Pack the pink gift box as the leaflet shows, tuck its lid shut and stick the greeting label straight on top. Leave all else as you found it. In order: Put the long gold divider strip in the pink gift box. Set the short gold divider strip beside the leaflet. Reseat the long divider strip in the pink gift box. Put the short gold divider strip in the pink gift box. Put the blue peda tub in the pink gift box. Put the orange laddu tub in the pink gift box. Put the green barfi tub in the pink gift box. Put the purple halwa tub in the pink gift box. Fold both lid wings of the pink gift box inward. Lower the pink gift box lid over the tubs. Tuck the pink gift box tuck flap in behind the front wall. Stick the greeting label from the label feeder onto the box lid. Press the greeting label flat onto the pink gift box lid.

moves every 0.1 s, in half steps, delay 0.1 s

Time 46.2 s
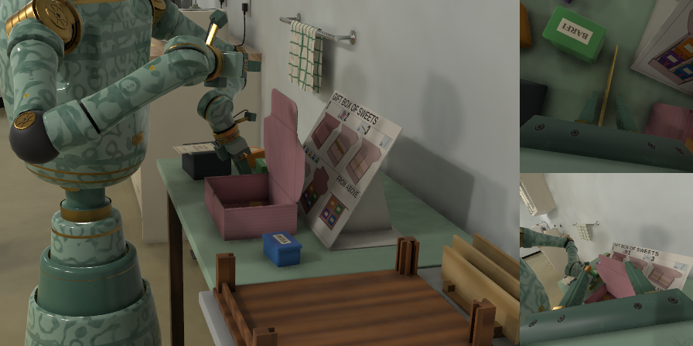C518 R492565627541522589591497459053e407581558 L495649716540590517539500408030e482582778

R503570515463492514500 L500468500
R503578518464490512500
R504584521464488512500 L500494500
R504588524464488512500
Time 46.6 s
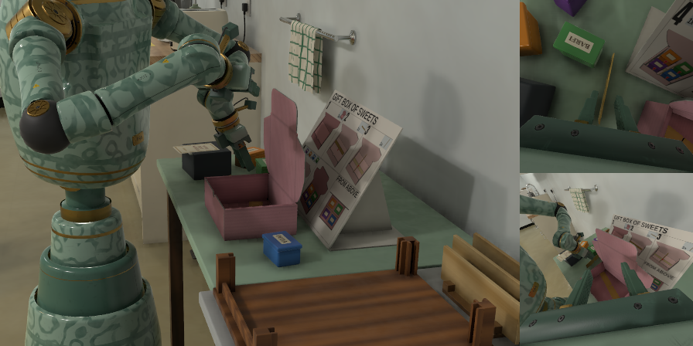C518 R493580631531547582594496467052e414577558 L496643716540590517539500408030e483580779

R506592525463488511500
R504592524464490510500
R504594524463490508500
R504592524461490510500
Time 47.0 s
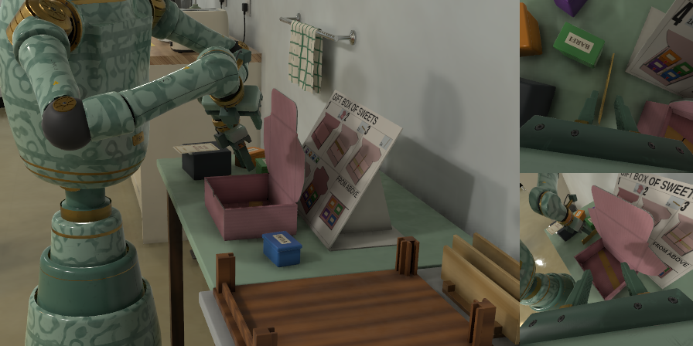C518 R494600636520569569597495476052e423577562 L496643716540590517539500408030e483580778

R505588522463490511500
R507584521464490510500
R508582519463490508500
R509574518463490508500
